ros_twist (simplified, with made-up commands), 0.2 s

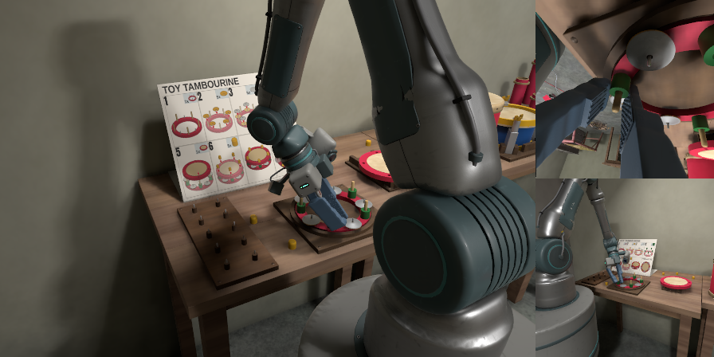R 368 -38 41, -22 -50 -84, 90 -43 2, 17. Camera -230 273 491, 85 -23 -48, -27 -96 -1

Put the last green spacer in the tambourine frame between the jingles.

twist: {linear: {x: 0.000, y: 0.000, z: 0.000}, angular: {x: 0.00, y: 0.00, z: 0.00}}
gripper: {position: 0.033}
